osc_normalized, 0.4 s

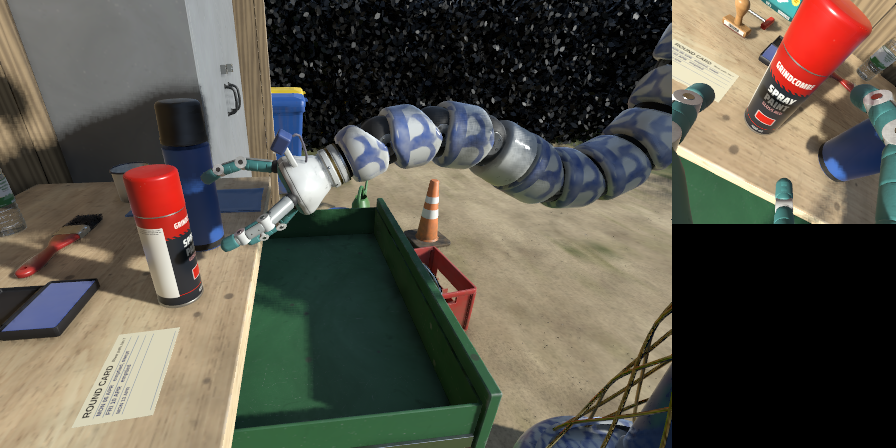R 912 -116 1019, 90 11 -42, 12 -99 0, 122, tips 0 -71 148, 59 34 149, -59 34 149. Camera 816 344 1236, -10 -89 -45, -99 11 0

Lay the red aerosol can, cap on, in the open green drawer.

[0.318, 0.014, -0.121, 0.040, -0.333, 0.005, -0.52, 0.000, 0.023, 0.000, -0.025, -0.015, -0.009, 0.022, -0.014, -0.009]
